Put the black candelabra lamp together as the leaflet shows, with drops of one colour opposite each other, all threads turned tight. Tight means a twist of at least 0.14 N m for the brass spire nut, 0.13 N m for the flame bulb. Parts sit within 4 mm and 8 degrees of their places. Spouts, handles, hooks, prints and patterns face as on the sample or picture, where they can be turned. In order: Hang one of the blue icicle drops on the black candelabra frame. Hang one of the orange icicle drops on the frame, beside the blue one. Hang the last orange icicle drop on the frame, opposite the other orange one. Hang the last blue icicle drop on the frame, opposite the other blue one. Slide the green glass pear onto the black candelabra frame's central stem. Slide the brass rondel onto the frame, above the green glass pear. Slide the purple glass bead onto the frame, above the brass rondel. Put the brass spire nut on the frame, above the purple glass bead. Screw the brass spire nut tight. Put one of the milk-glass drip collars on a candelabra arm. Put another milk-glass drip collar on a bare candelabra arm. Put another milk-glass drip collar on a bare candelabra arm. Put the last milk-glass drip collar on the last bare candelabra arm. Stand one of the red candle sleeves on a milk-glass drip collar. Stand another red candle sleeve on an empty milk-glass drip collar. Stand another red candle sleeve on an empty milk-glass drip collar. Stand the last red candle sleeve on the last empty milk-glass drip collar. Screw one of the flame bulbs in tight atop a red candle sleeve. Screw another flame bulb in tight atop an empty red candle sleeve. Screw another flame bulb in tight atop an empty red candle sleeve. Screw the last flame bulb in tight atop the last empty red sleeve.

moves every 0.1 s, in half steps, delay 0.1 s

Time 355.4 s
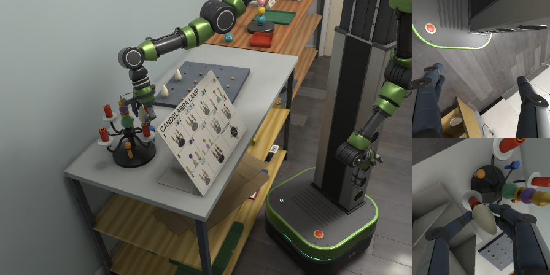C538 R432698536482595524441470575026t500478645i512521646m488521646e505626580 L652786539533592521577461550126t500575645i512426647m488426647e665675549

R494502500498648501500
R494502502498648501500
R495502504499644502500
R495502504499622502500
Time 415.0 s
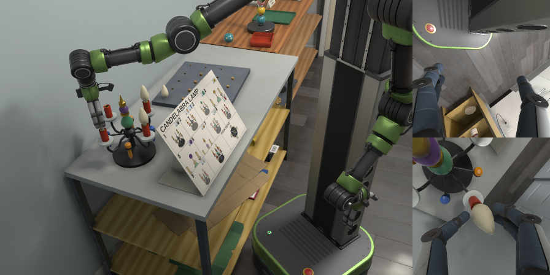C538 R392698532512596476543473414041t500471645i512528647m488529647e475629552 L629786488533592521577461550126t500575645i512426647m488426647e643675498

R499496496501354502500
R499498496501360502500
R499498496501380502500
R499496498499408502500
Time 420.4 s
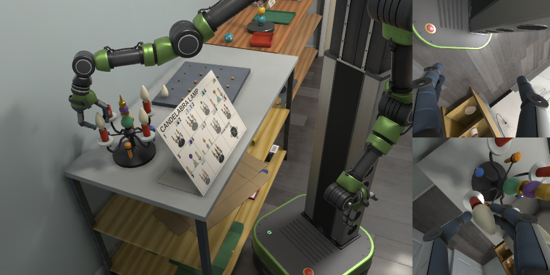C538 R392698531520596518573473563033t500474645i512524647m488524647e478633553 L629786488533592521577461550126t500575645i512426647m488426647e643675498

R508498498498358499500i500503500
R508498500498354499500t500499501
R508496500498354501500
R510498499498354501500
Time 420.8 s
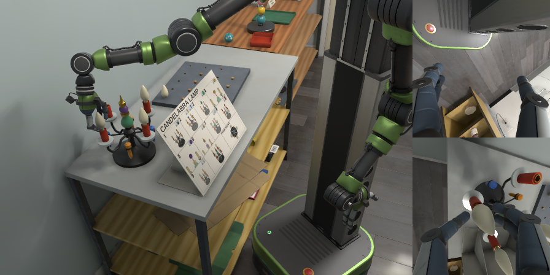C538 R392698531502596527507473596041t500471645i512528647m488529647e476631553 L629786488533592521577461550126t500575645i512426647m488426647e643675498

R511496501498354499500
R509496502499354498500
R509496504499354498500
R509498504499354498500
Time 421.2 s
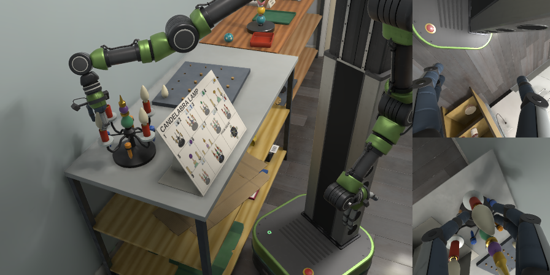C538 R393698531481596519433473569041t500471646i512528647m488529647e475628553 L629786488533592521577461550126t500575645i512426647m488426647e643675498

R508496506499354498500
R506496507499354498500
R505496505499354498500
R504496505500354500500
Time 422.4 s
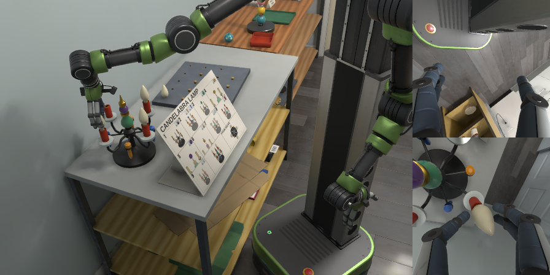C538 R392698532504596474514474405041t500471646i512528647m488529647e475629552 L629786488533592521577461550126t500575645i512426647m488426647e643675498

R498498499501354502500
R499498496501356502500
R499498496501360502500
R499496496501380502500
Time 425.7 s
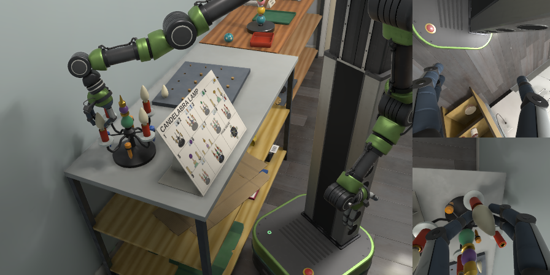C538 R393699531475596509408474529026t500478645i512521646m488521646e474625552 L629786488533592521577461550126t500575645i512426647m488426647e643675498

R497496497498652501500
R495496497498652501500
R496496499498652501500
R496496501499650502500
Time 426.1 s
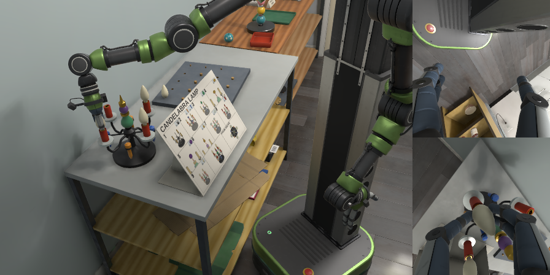C538 R392699531494596526472473592026t500478645i512521646m488521646e475628553 L629786488533592521577461550126t500575645i512426647m488426647e643675498

R496496501499646502500
R496496501499624504500
R499496502499598504500
R499496502499576504500
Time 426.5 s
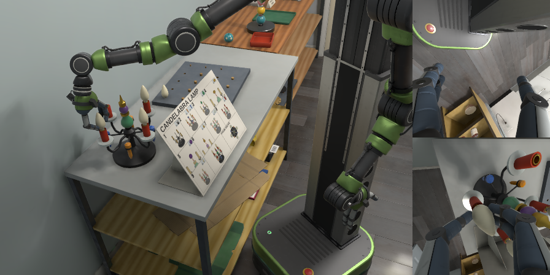C538 R392699531515596523548473583026t500478645i512521646m488521646e476631554 L629786488533592521577461550126t500575645i512426647m488426647e643675498

R499496502499564502500
R501496502501560502500
R501496502501554502500
R501496502501538502500
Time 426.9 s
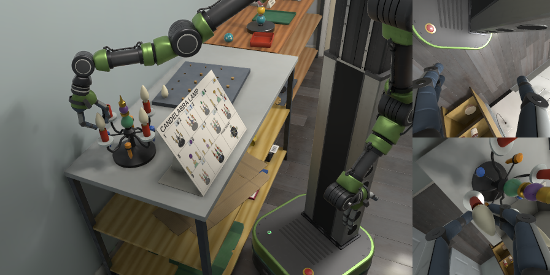C538 R392699531521596516575474560026t500478645i512521646m488521646e477633554 L629786488533592521577461550126t500575645i512426647m488426647e643675498

hold
R502496499501508502500
hold
hold
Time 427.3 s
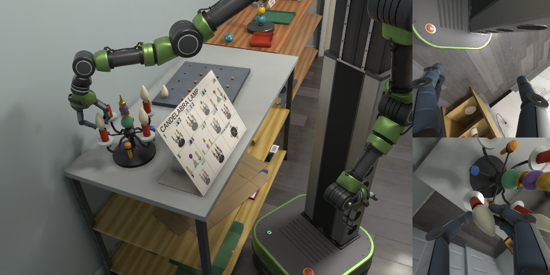C538 R392699532524596511586474544026t500478645i512521646m488521646e477633554 L629786488533592521577461550126t500575645i512426647m488426647e643675498

hold
R502496499500498500500t500509497i500494498m500493498
R502496499500492500500t500499500i500499500m500499500
R504496499500474500500t500498500i500501500m500501500
R504496499500448500500t500497500i500502500m500502500
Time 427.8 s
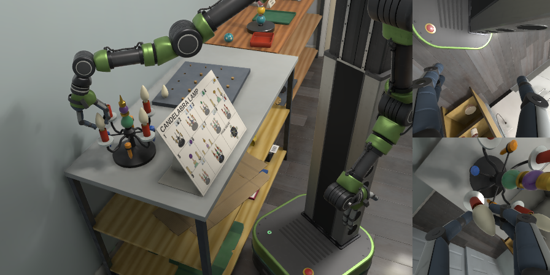C538 R392699532524596511586474543027t500478645i512522646m488522647e477633553 L629786488533592521577461550126t500575645i512426647m488426647e643675498

R505496496498414501500t500497500i500503500m500503500
R507496496498384501500t500495500i500505500m500506500
R510496497498366501500t500496500
R510498497499358502500m500503500
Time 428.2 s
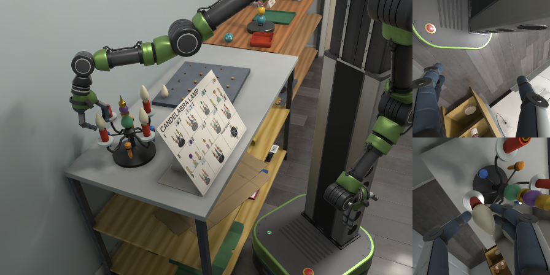C538 R392699531517596520561473575035t500473645i512525647m488526647e477632554 L629786488533592521577461550126t500575645i512426647m488426647e643675498

R508498498498354501500i500502500
R508498500498354501500
R508498500498354501500
R509498502498354501500
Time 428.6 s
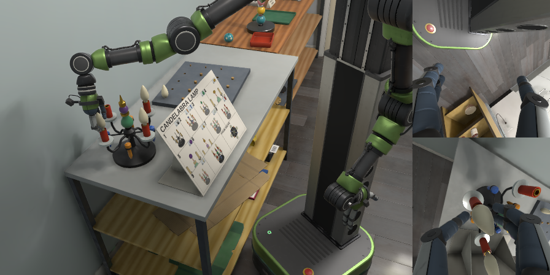C538 R392699531499596526496474596041t500470645i512528647m488528647e475629554 L629786488533592521577461550126t500575645i512426647m488426647e643675498

R509498504498354499500
R509496504499354498500
R509496504499354498500
R509496504500354500500
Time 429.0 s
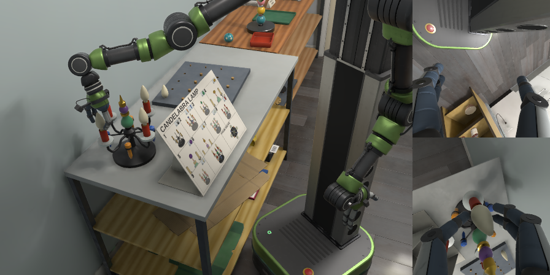C538 R392699532478597514420474554041t500470645i512529647m488528647e473625553 L629786488533592521577461550126t500575645i512426647m488426647e643675498

R507496504500354500500
R506496507499354498500
R504496505499354498500
R502496506500354500500
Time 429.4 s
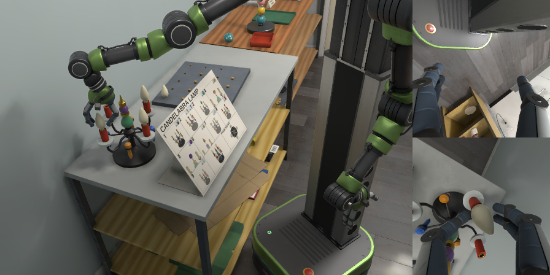C538 R393699532474596496405473486041t500470645i512529647m488528647e473624552 L629786488533592521577461550126t500575645i512426647m488426647e643675498

R504498505500354500500
R501498504500354500500
R499496502502354499500
R498498501502354501500
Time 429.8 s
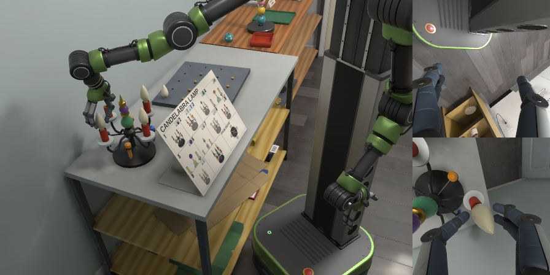C538 R392699533486596477446473420041t500470645i512529647m488528647e474625552 L629786488533592521577461550126t500575645i512426647m488426647e643675498

R498498501501354502500
R500498500501354502500
R498496499501354502500
R499498498501354502500
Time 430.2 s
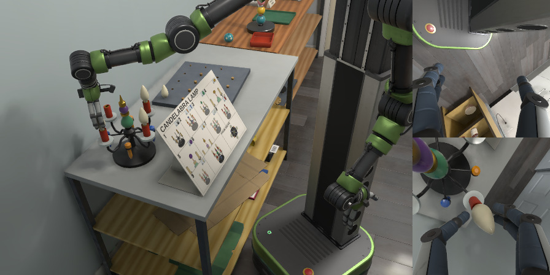C538 R392699532510596475534473410041t500470645i512529647m488528647e476629552 L629786488533592521577461550126t500575645i512426647m488426647e643675498

R499498496501354502500
R499498496501360502500
R499498496499380502500
R499498498499408502500
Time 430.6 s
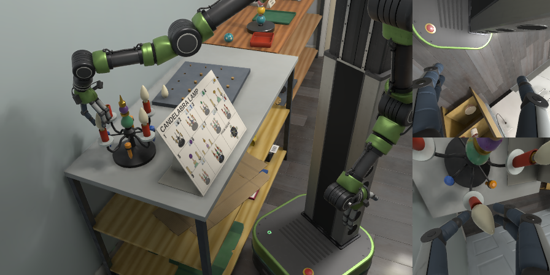C538 R392699532525596490589473464041t500470645i512529647m488528647e477632552 L629786488533592521577461550126t500575645i512426647m488426647e643675498

R500498500499444502500
hold
hold
hold
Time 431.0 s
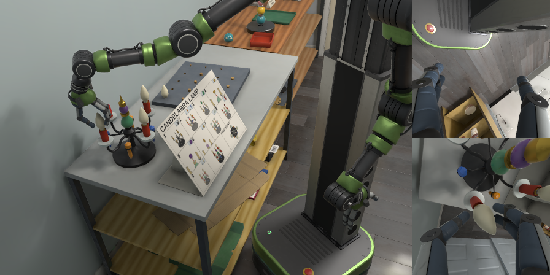C538 R391699532526596500596474503041t500470645i512529647m488528647e477633553 L629786488533592521577461550126t500575645i512426647m488426647e643675498

hold
R506496500t500504500i500496500m500495500
R506496500502500501500i500495500m500494500
Rt500504500i500495500
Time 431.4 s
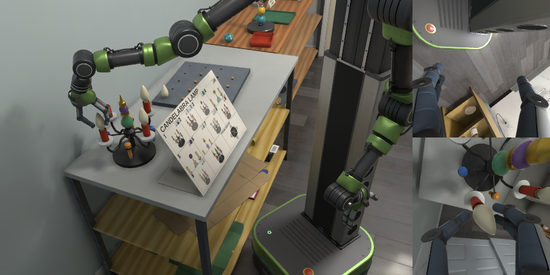C538 R391699532526597500596474504038t500472645i512527647m488526647e477633553 L629786488533592521577461550126t500575645i512426647m488426647e643675498

R504498499502504501500t500504500i500495500m500494500
R504498501500520500500t500504500i500495500m500494499
R502498501500536500500t500504500i500495500m500499499
R503498503500550500500t500502499i500498499m500497499
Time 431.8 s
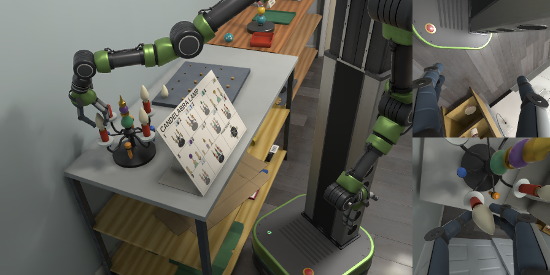C538 R392699532526597501597474501029t500476645i512522647m488522647e478634553 L629786488533592521577461550126t500575645i512426647m488426647e643675498

R503498503500556500500t500509497i500493498m500491498
R503498503500558500500t500512496i500491497m500488497
R503498503500558500500
R503498503501558502500t500512496i500491497
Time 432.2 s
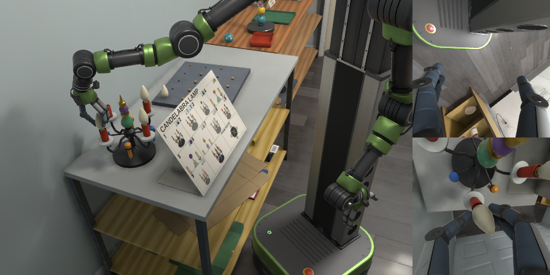C538 R392699532525597492591474469027t500477645i512521646m488521647e478633553 L629786488533592521577461550126t500575645i512426647m488426647e643675498

R505496503501554502500
R504496501501540502500
R502496501t500512496i500490497m500488496
Ri500491497m500489496
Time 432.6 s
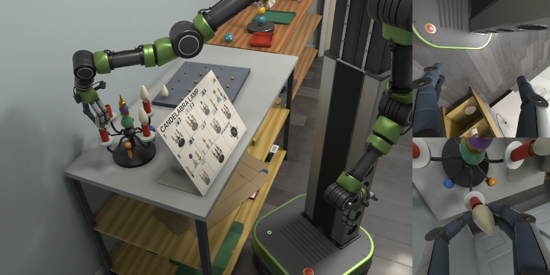C538 R392699532521597485580474446026t500478645i512521646m488521647e478633552 L629786488533592521577461550126t500575645i512426647m488426647e643675498

hold
Ri500490497m500488496
Ri500491497m500489497
R502496501500508500500
R502496501500520500500t500513496i500489497m500488497
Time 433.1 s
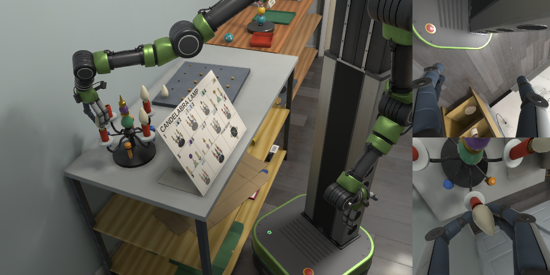C538 R392699532520597485578475443026t500478645i512521646m488521647e478633552 L629786488533592521577461550126t500575645i512426647m488426647e643675498

R504498501500534500500t500515495i500488496m500486496
R505496503500540500500t500513496i500489497m500487496
R505496503500544500500t500511496i500490497m500489496
R505496503500544500500t500512496m500488496
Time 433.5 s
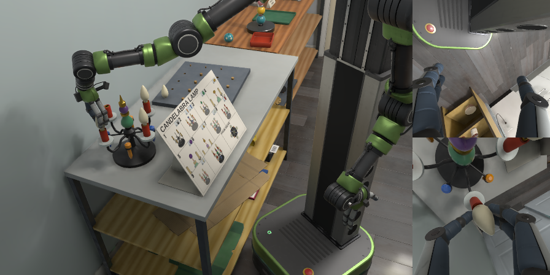C538 R392699532518597482568474432026t500478645i512521646m488521647e477632552 L629786488533592521577461550126t500575645i512426647m488426647e643675498

R505496503500538500500t500514495i500489496m500487495
Rt500516494i500487495m500485495
R502496501t500517494
hold
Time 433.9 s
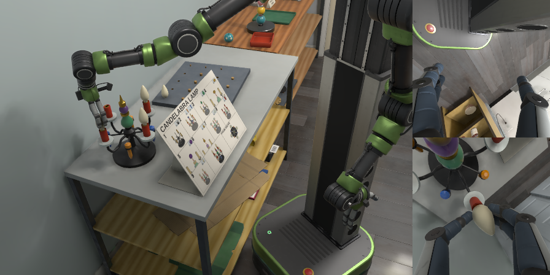C538 R392699532514597478552474419026t500478645i512520646m488521647e477632552 L629786488533592521577461550126t500575645i512426647m488426647e643675498

hold
hold
R504496501500524500500
R505496503500546500500
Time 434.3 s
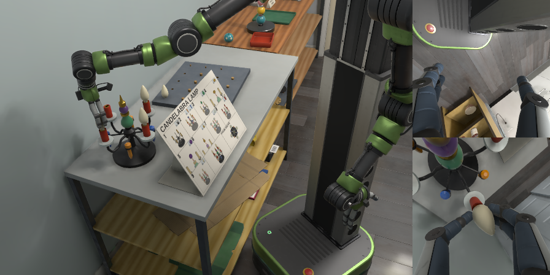C538 R392699532514597478551474418026t500478645i512520646m488521647e477631552 L629786488533592521577461550126t500575645i512426647m488426647e643675498

R505496503500554500500
R505496503500544500500
R504496501502528499500
R502498501500494500500
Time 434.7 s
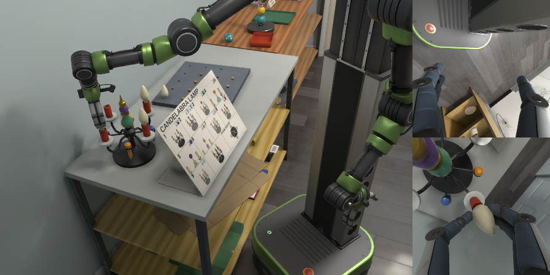C538 R392699533507597475529474408025t500478644i512520646m488521647e477631552 L629786488533592521577461550126t500575645i512426647m488426647e643675498

hold
hold
hold
hold
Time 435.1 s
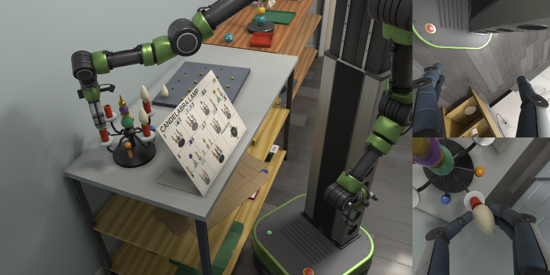C538 R392699533508597476534474410025t500478644i512520646m488521647e477631552 L629786488533592521577461550126t500575645i512426647m488426647e643675498

Rt500511496i500491497m500489496
Rt500503499i500497499m500497499
Rt500499500i500501500m500501500
Rt500498500i500502500m500502500
Rt500497500i500503500m500503500
Rt500495500i500504500m500504500
Rt500493500i500508500m500508499
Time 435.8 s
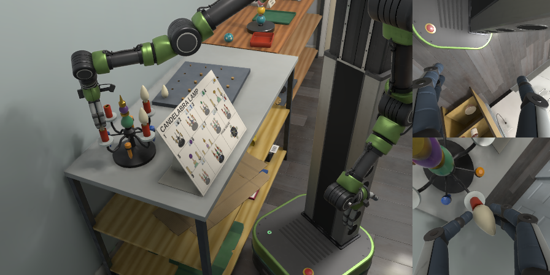C538 R392699533509597476533474409032t500475645i512523646m488525647e477631552 L629786488533592521577461550126t500575645i512426647m488426647e643675498

R504498499t500494501i500509501m500506500
Ri500505501
Ri500502500m500501500
hold
R504496499500498500500
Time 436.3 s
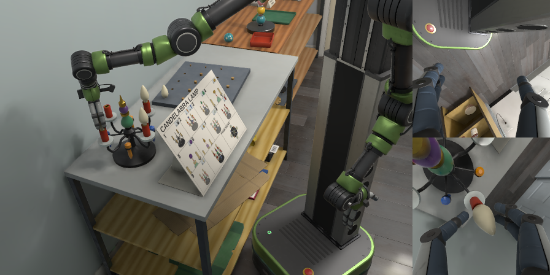C538 R392699533509597475533474409045t500469645i512531647m488531647e477631552 L629786488533592521577461550126t500575645i512426647m488426647e643675498

R504490499500492500500
R502460499500472500500
R502428499500452500500
R500406500500438500500
